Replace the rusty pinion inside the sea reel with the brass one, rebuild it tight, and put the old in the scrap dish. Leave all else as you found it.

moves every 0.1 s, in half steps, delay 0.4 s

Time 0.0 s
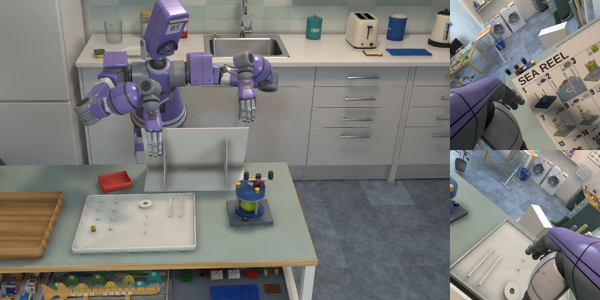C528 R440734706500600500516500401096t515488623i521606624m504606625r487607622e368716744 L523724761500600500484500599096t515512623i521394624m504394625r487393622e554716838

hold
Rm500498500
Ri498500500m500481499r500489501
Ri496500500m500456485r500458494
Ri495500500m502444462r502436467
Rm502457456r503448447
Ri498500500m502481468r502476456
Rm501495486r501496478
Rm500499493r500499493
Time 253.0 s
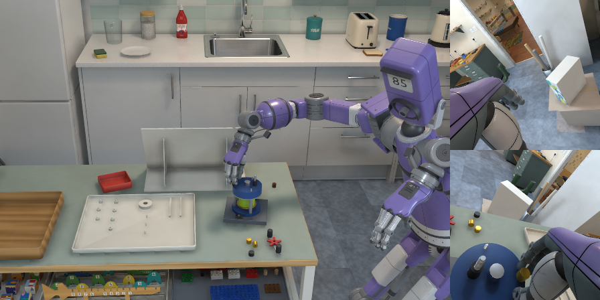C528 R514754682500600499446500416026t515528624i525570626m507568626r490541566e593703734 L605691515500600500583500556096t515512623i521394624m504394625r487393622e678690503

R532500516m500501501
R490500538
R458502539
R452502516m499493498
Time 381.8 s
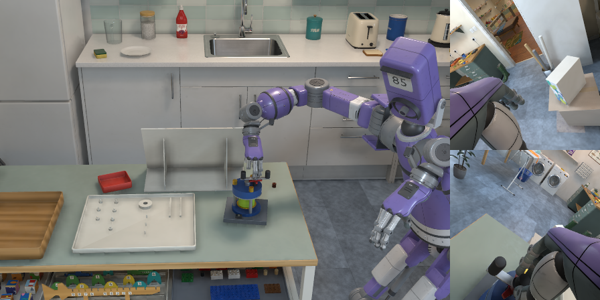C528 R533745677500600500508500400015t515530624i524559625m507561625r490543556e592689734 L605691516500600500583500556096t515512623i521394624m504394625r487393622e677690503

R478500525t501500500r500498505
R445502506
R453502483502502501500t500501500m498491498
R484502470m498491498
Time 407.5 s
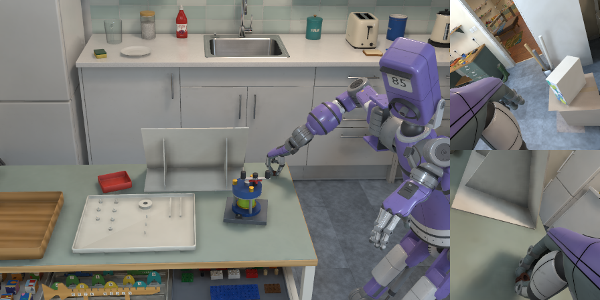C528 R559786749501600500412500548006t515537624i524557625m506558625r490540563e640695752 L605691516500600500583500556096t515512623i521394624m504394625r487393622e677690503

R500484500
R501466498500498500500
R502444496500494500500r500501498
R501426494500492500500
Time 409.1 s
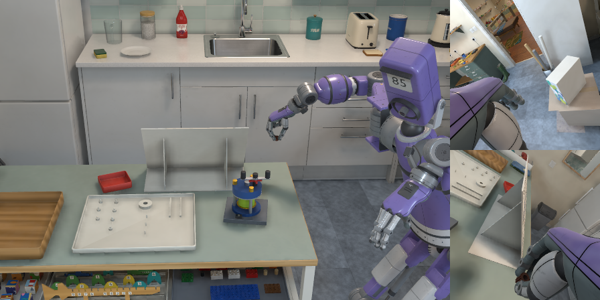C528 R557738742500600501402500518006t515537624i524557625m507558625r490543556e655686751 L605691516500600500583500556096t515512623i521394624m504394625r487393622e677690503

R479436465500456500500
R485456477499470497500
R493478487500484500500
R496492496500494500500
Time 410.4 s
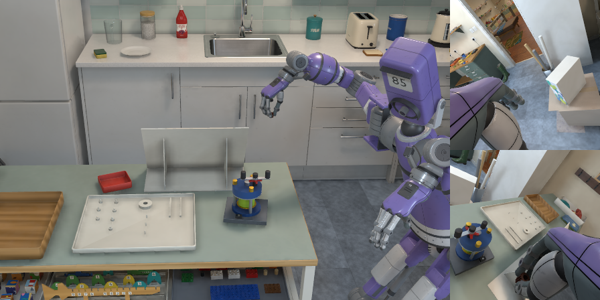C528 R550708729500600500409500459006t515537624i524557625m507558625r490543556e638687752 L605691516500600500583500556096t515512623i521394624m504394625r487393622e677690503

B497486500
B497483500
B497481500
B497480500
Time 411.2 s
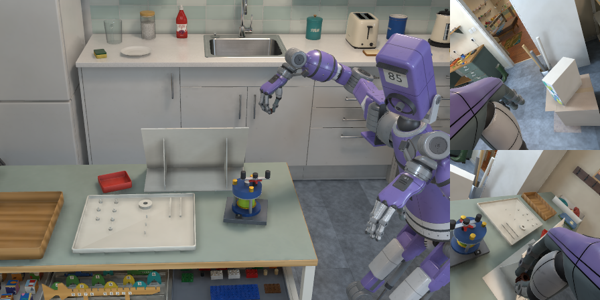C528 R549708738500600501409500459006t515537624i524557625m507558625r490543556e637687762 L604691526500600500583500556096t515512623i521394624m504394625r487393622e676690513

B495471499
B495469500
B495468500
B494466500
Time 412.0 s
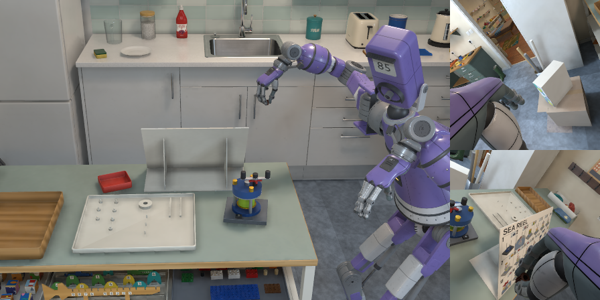C528 R547708761500600501409500459006t515537624i524557625m507558625r490543556e635687785 L602691548500600500583500556096t515512623i521394624m504394625r487393622e674690536

B494460500
B493461499
B493459499
B493458500
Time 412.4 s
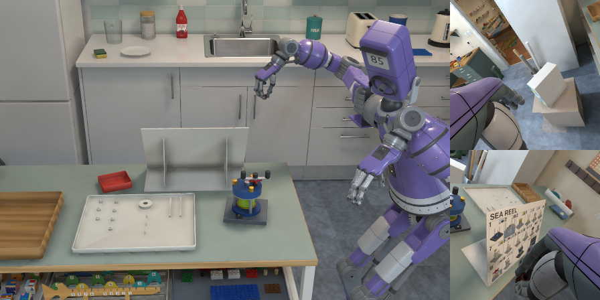C528 R546708777500600501409500459006t515537624i524557625m507558625r490543556e634687800 L601691564500600500583500556096t515512623i521394624m504394625r487393622e673690551

B493457500
B493458500
B493457500
B493457500
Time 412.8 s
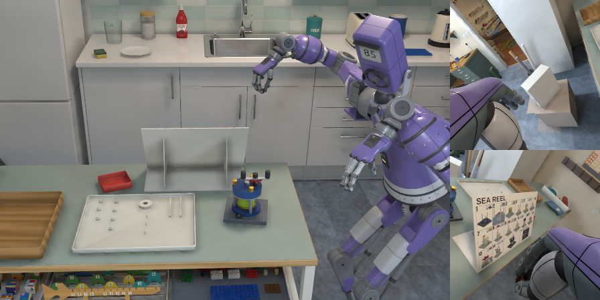C528 R545708793500600501409500459006t515537624i524557625m507558625r490543556e633687817 L599691580500600500583500556096t515512623i521394624m504394625r487393622e671690568

B493457499
B493458499
B493458500
B493458500
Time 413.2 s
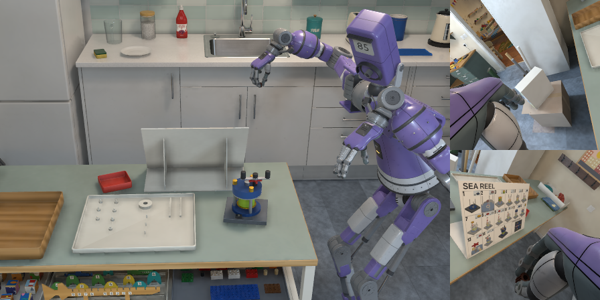C528 R543708811500600501409500459006t515537624i524557625m507558625r490543556e631687835 L597691598500600500583500556096t515512623i521394624m504394625r487393622e670690586

B494458500
B494460500
B494460500
B493461500
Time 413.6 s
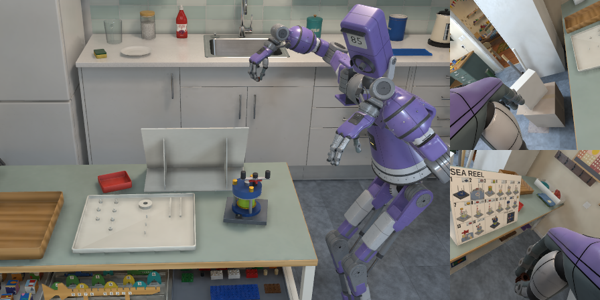C528 R542709827500600500409500460006t515537624i524557625m507558625r490543556e630687853 L596691614500600500583500556096t515512623i521394624m504394625r487393622e668690603

B494462500
B494464500
B494465499
B494466499
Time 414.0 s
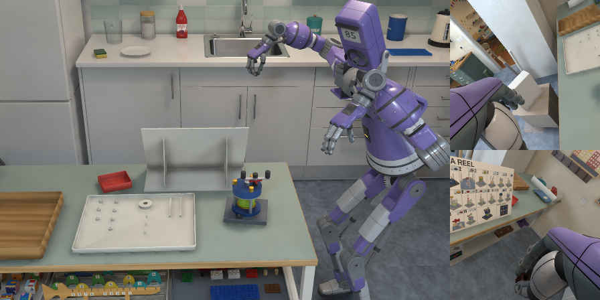C528 R540709845500600500409500460006t515537624i524557625m507558625r490543556e629687870 L594691632500600500583500556096t515512623i521394624m504394625r487393622e666690621

B495467500
B495468500
B495471500
B496473500
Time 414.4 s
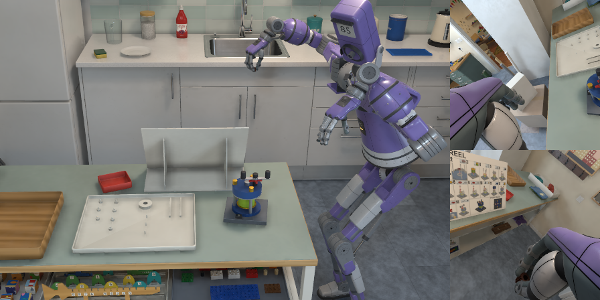C528 R539708862500600501409500460006t515537624i524557625m507558625r490543556e628687885 L593691649500600500583500556096t515512623i521394624m504394625r487393622e665690636

Rt500510497 B496474500
B496475500
B496477500
B497479500
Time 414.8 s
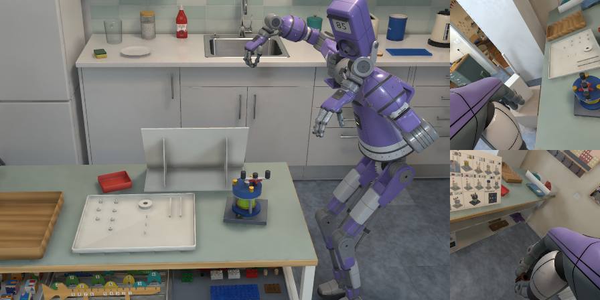C528 R538709876500600500408500460006t515537624i524557625m507558625r490543556e627687899 L592691663500600500583500556096t515512623i521394624m504394625r487393622e664690650

B497482500
B497484500
B497486500
B498488500
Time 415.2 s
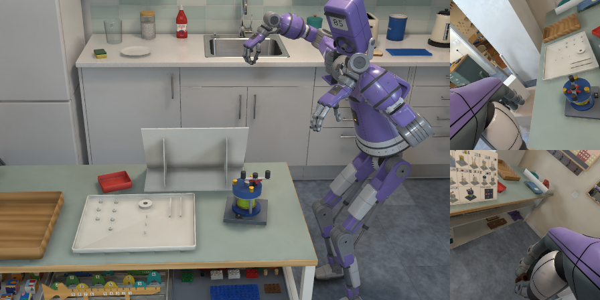C528 R537709886500600500408500460006t515536624i524557625m507558625r490543556e626687909 L591691673500600500583500556096t515512623i521394624m504394625r487393622e663690660

B499490500
Rt501510497m499495498 B499492500
B499495500
B499497500
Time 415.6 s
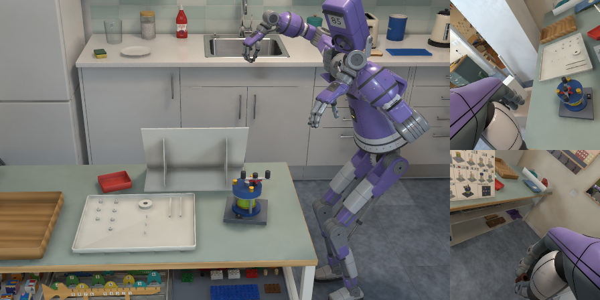C528 R537708893500600500408500460006t515536624i524556625m507558625r490543556e625687916 L590691680500600500583500556096t515512623i521394624m504394625r487393622e663690667

hold
B501498502
B501497504
B502494508
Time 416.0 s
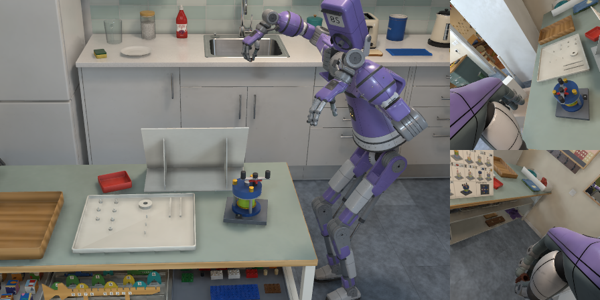C528 R536709897500600500408500460006t515536624i524556625m506558625r490543556e625687920 L590691684500600500583500556096t515512623i521394624m504394625r487393622e662690670

B502491511
B503489514
B504487517
B504484520
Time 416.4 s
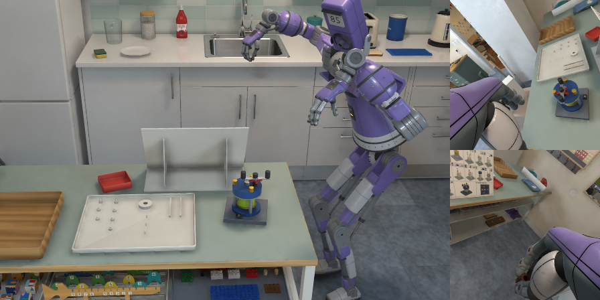C528 R535708897500600501409500459006t515537624i524556625m506558625r490543556e624687920 L590691684500600500583500556096t515512623i521394624m504394625r487393622e663690671

B505482523
B505480525
B506478528
B507476530
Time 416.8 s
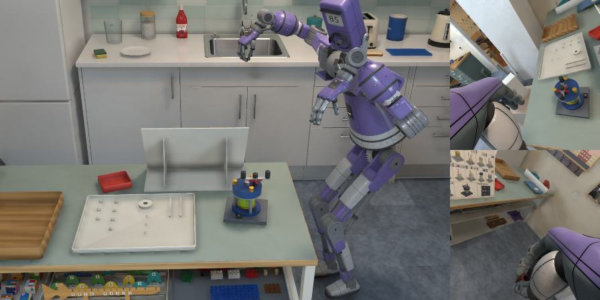C528 R531708896500600500410500456006t515537624i524556625m506558625r490543556e617687923 L592691685500600500581500559096t515512623i521394624m504394625r487393622e665690675

B507475532
B508473534
B508471537
B509469540
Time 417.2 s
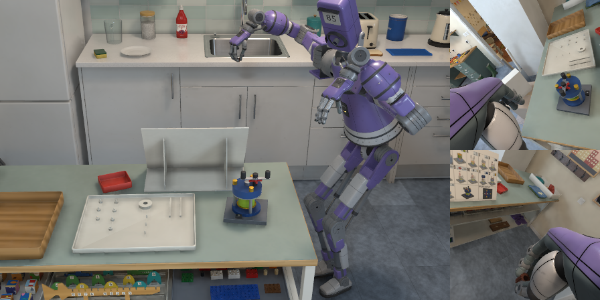C528 R519708894500600501414500449006t515537624i524556625m506558625r490543556e604687927 L597691688500600500576500565096t515512623i521394624m504394625r487393622e670691684

B509468542
B510466544
B510465545
B511464547
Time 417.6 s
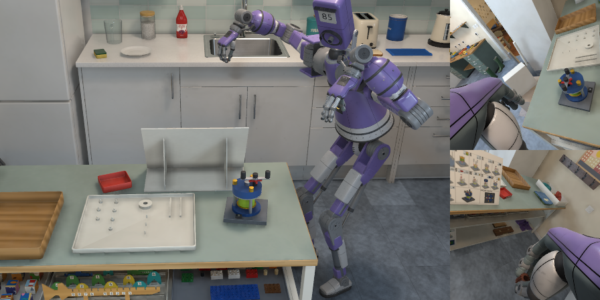C528 R504708890500600501419500441006t515537624i524556625m506558625r490543556e586687932 L602691693500600500569500572096t515512623i521394624m504394625r487393622e675691696

B512463548
B512462548
B512460551
B512460552
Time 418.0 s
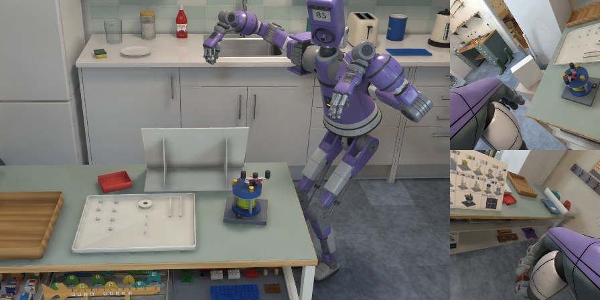C528 R487708883500600501427500431006t515537624i524556625m506558625r490543556e562687934 L608691700500600500560500580096t515512623i521394624m504394625r487393622e680691712

B512460553
B512459553
B512459553
B513459553
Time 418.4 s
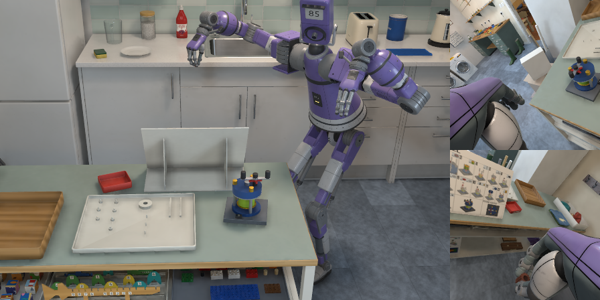C528 R470708873500600501436501423006t515537624i524556625m506558625r490543556e535687934 L613691707500600500549500587096t515512623i521394624m504394625r487393622e684691730

B513458554
B513458553
B512459553
B512459553
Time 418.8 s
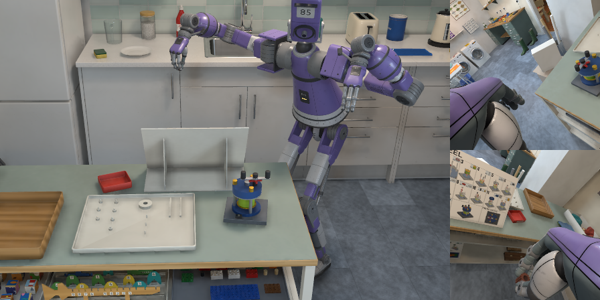C528 R449708858500600501450501413006t515537624i524556625m506558625r490543556e506687929 L619691718500600500534500594096t515512623i521394624m504394625r487393622e684691751

B512459554
B513460552
B513460552
B512460551
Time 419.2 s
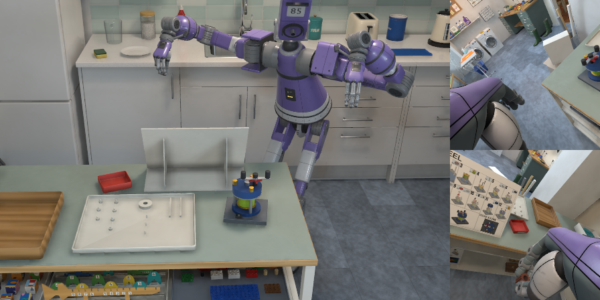C528 R434709842500600501463501407006t515537624i524556625m506558625r490543556e478687919 L621691728500600500521500598096t515512623i521394624m504394625r487393622e682691771

B511462549
B511462548
B511464546
B510465545
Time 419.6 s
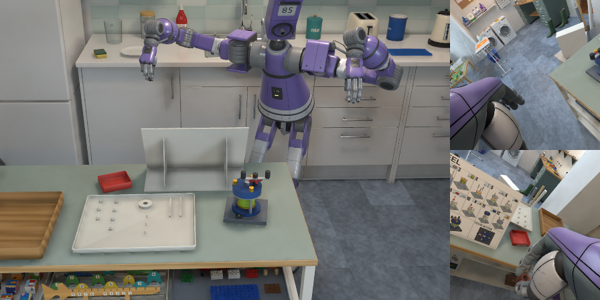C528 R419708821500600501479500402006t515537624i524556625m506558625r490543556e452687906 L624691740500600500504500600096t515512623i521394624m504394625r487393622e676691790

B510467544
B509468541
B509469540
B508471536
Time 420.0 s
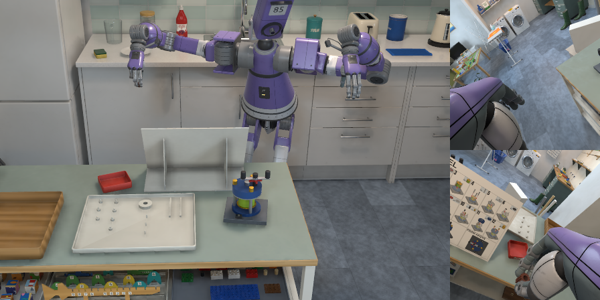C528 R410708802500600501493500400006t515537624i524556625m506558625r490543556e431687891 L623691750500600500490500599096t515512623i521394624m504394625r487393622e669691807

B508473534
B507475533
B506477530
B506479527
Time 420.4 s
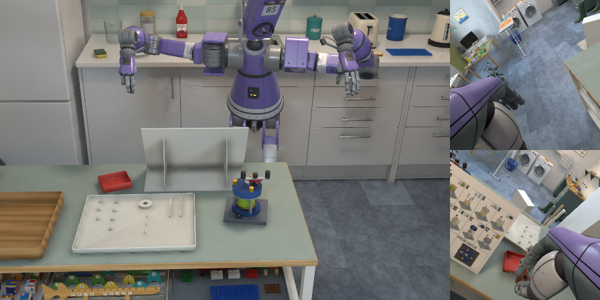C528 R405708786500600501504501400006t515537624i524556625m506558625r490543556e414687875 L623691757500600500479500598096t515512623i521394624m504394625r487393622e660691821

B505481524
B505483522
B504485519
B504487516
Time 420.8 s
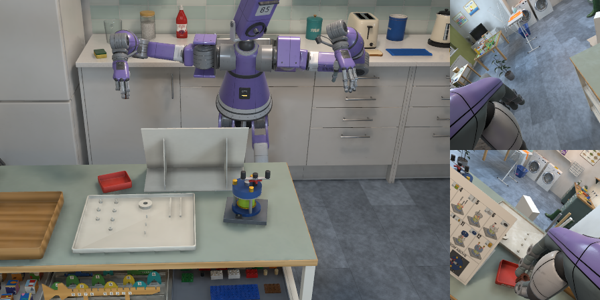C528 R401709771500600501514501401006t515537624i524556625m506558625r490543556e402687861 L621691764500600500469500595096t515512623i521394624m504394625r487393622e652691831

B503489514
B502492511
B501495507
B501497504
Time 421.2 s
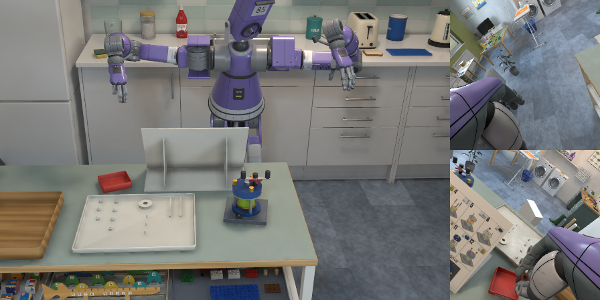C528 R400709760500600500520501402006t515537624i524556625m506558625r490543556e395687851 L619691769500600500463500593096t515512623i521394624m504394625r487393622e647691837

hold
Rt500509497
hold
hold
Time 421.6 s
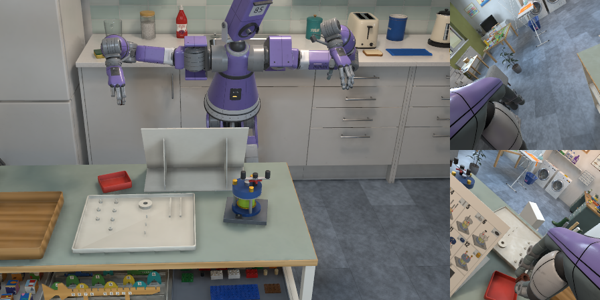C528 R399709754500600500524501403006t515537624i524556625m506558625r490543556e392687846 L618691771500600500459500591096t515512623i521394624m504394625r487393622e644690840

R496516487
R492534471498498499500
R488556452500496500500
R486566444500494500500
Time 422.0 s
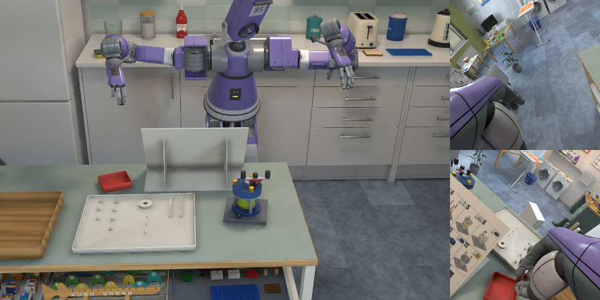C528 R399708754500600500524500403006t515536624i524556625m506558625r490543556e391687845 L618691771500600500459500591096t515512623i521394624m504394625r487393622e643690840

R485576436500494500500
R484578438500494500500
R484584443
R486588448497496501500
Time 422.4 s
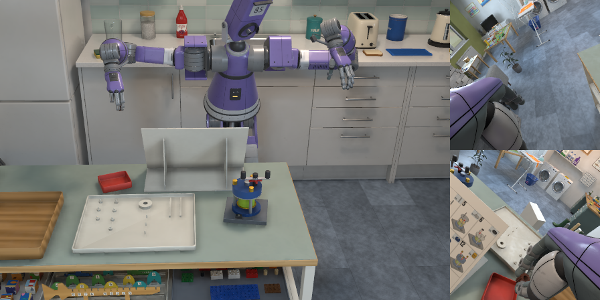C528 R398715749500600500526500403006t515536624i524556625m506558625r490543556e391687842 L618691772500600500459500591096t515512623i521394624m504394625r487393622e643690840

R489590454497496501500
R490594462
R493598470500498500500
R494598477
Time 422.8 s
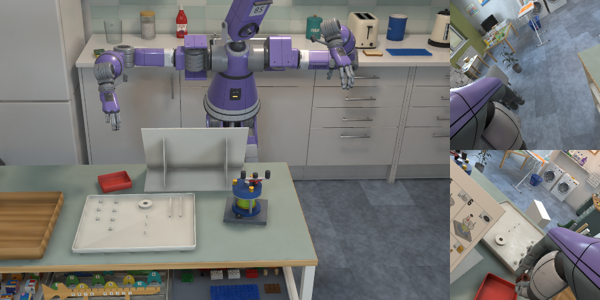C528 R395731736500600501530501405006t515536624i524556625m506558625r490543556e391688831 L618691771500600500459500591096t515512623i521394624m504394625r487393622e643690840

R497596483499498502500
R498590490
R497572496
R498552499
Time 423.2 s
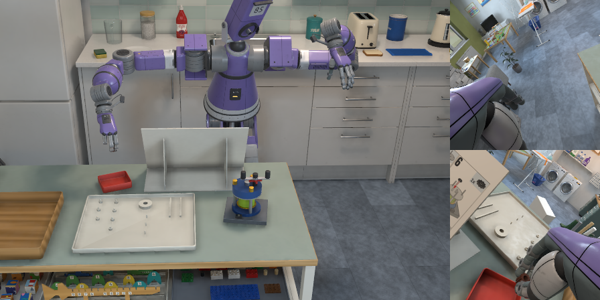C528 R393751728501600500532500405006t515536624i524556625m506558625r490543556e392691822 L618691771500600500459500591096t515512623i521394624m504394625r487393622e643690840

R500526500
hold
R500500500
Rt501510497i499494497
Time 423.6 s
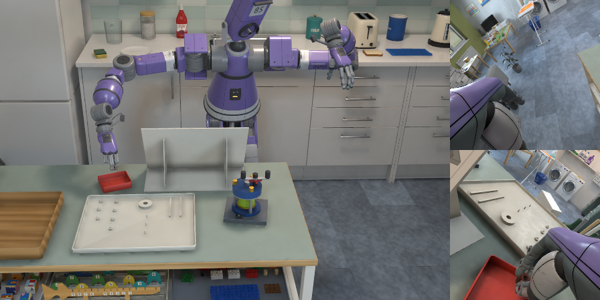C528 R392769725500600500533500406006t515536624i524556625m506558625r490543556e393696815 L618691771500600500459500591096t515512623i521394624m504394625r487393622e643690840

R500504500
R502524501
R503544504
R503554504
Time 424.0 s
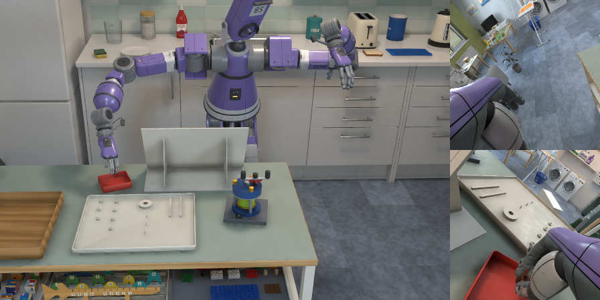C528 R392773725500600500533500405006t515536624i524556625m506558625r490543556e394697814 L618691772500600500459500591096t515512623i521394624m504394625r487393622e643690840

R501548503e506512483
R500530500
hold
hold
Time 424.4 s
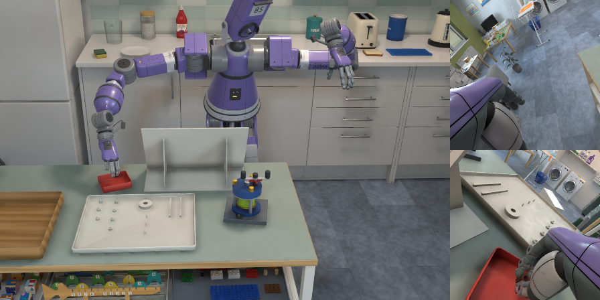C528 R392777726500600500533500406005t515536624i524555624m506558625r490543556e394699813 L618691772500600500459500591096t515512623i521394624m504394625r487393622e643690840

hold
hold
hold
R500504500t502511497i498495499
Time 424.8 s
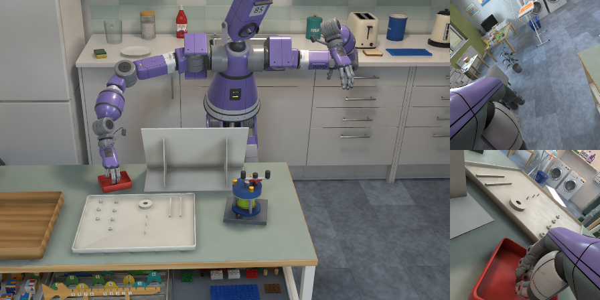C528 R392784726500600500533500405005t515536624i524555624m506558625r490543556e395700811 L618691772500600500459500591096t515512623i521394624m504394625r487393622e643690840

R502508501
R502510501
R501508498
R500508500t501509497
R500500500t501507498i499496498m500496499
Rm500497499
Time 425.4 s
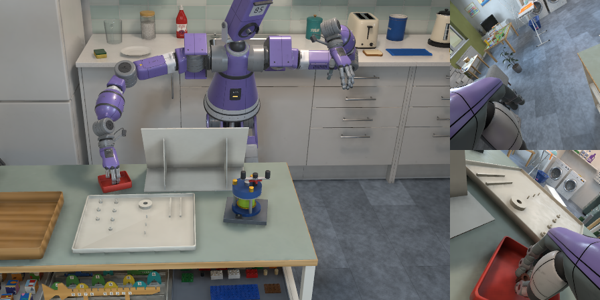C528 R392785726500600500533500405005t515537624i524556625m506558625r490543556e395701811 L618691772500600500459500591096t515512623i521394624m504394625r487393622e643690840

hold
hold
hold
hold
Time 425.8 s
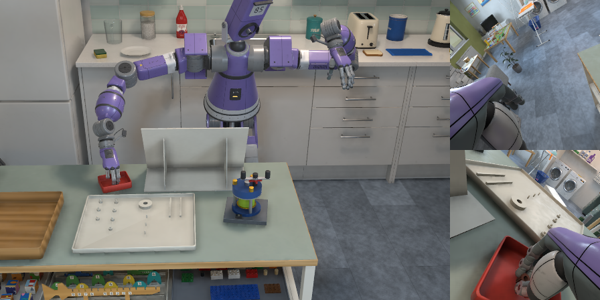C528 R392785726500600500533500405006t515536624i523556625m506558625r490543556e395701810 L618691772500600500459500591096t515512623i521394624m504394625r487393622e643690840

Rt500505498i500497499m500498499
Rt500501500i500499500m500499500
R500500500t500499500i500501500m500501500
Rt500499500i500502500m500502500
Rt500498500i500503500m500503500
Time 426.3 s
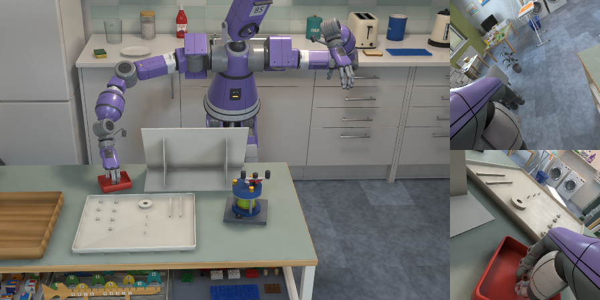C528 R392785726500600500533500405006t515536624i523556625m506558625r490543556e395701810 L618691772500600500459500591096t515512623i521394624m504394625r487393622e643690840

R500500500t500498500i500503500m500503500
Rt500493500i500507500m500507500r500499502
Rr500499505
Rm500504500r500499506
Ri500502501r500499505
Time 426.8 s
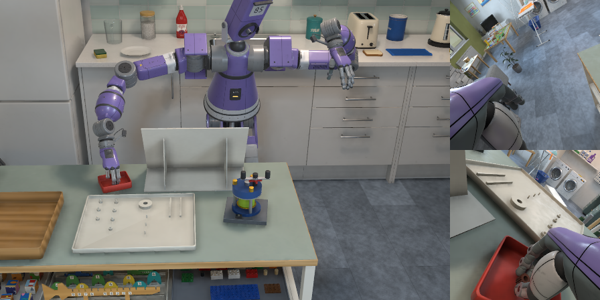C528 R392785726500600500533500405010t515534625i524558625m506560625r490543556e395701810 L618691771500600500459500591096t515512623i521394624m504394625r487393622e643690840

Ri500501501r500499505
Rr500499504
hold
R500498500
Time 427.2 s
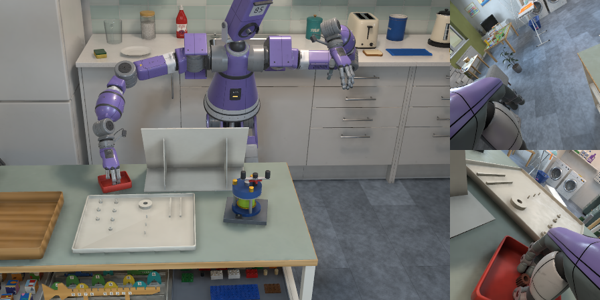C528 R392785726500600500533500405023t515528625i524565625m506566625r490542560e395701810 L618691771500600500459500591096t515512623i521394624m504394625r487393622e643690840

hold
R500496500
R500490500
R500476500
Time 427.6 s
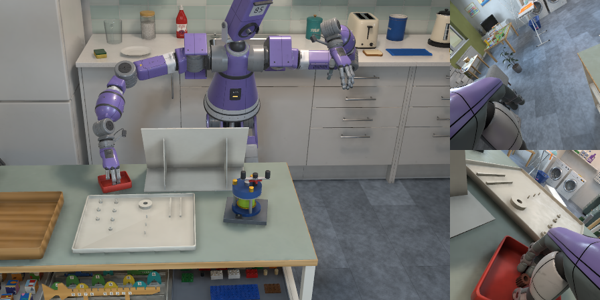C528 R392785726500600500533500405024t515527624i524566626m506566625r490541565e395701810 L618691771500600500459500591096t515512623i521394624m504394625r487393622e643690840

R500464500
R500450500
R500444500
R500452500
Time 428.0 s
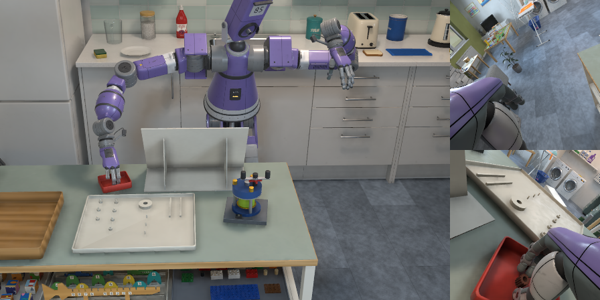C528 R392784726500600500533500406024t515527624i524566626m506566625r490541565e395701811 L618691771500600500459500591096t515512623i521394624m504394625r487393622e643690840

R500466500
R500484500
hold
R500500500
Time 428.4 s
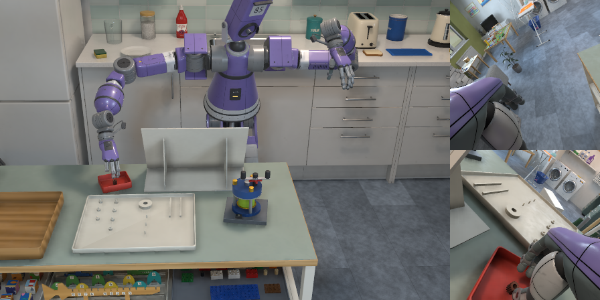C528 R392775726500600500533500405024t515527624i524566626m506566625r490541565e394697814 L618691771500600500459500591096t515512623i521394624m504394625r487393622e643690840

hold
R500492500t500497500i500504500m500503500
R500472500t500491500i500509500m500509500
R497444505t500486500i500514500m500514500
R494416517t500483500i500517500m500517500
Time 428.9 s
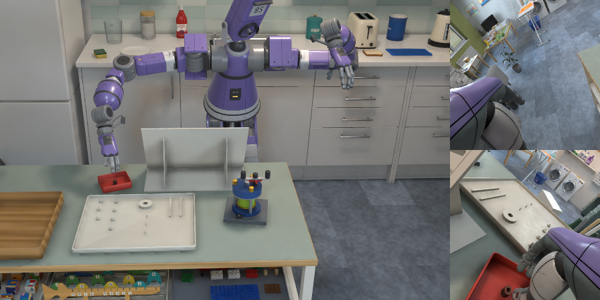C528 R392770726500600500533500405024t515527624i524566626m506566625r490541565e393696816 L618691771500600500459500591096t515512623i521394624m504394625r487393622e643690840

R488402532t500483500i500517500m500517500
R481402551m500511500
R477410564
R475418572501500498500
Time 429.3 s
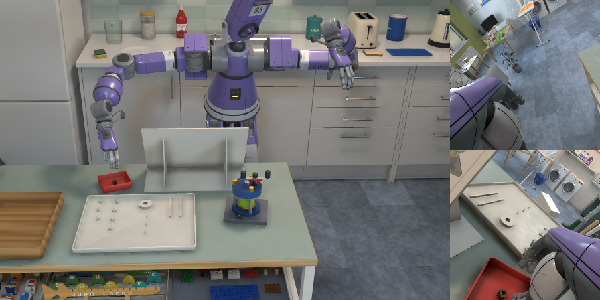C528 R392762726500600500533500405045t515517625i524577626m506577625r490541565e393694817 L618691771500600500459500591096t515512623i521394624m504394625r487393622e643690840

R477428569e498490562
R480446553
R486462538
R494482517
